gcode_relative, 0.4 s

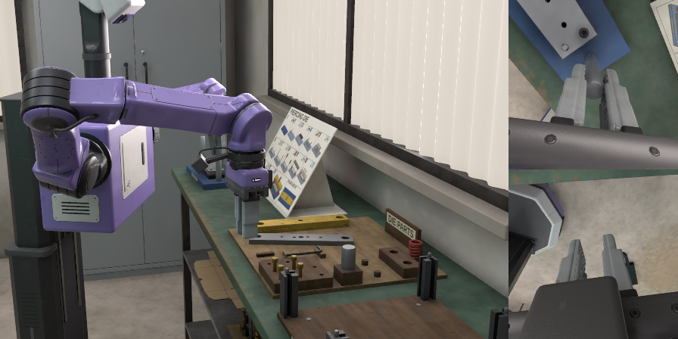R 450 -329 988, 0 0 -100, 50 -87 0, 22. L 207 663 907, 6 17 -98, 94 -33 0, 19. Base. Camera 622 -1486 1404, -13 96 -25, 99 13 0

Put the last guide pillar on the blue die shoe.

T2 G91 G1 X-0.6 Y0.5 Z-8.9 A0.0 B0.0 C0.0 S0.2
